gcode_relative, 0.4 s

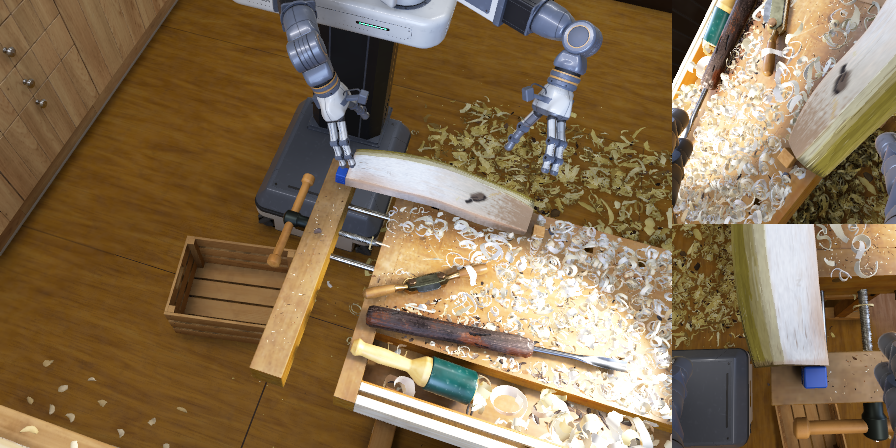R 469 176 985, 2 46 -89, 100 2 3, 126, tips 0 -75 146, 12 74 147, -12 74 147. L 445 549 1050, 66 -9 -74, -67 -50 -54, 126, tips 0 75 145, 12 -74 147, -12 -74 147. Camera 1267 358 2008, -48 -13 -87, -31 95 3

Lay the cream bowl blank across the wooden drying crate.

T1 G91 G1 X-19.3 Y37.6 Z-7.0 A-8.7 B-8.4 C0.7 S126.1
T2 G91 G1 X0.4 Y-19.4 Z-35.1 A4.6 B5.9 C-14.3 S126.1
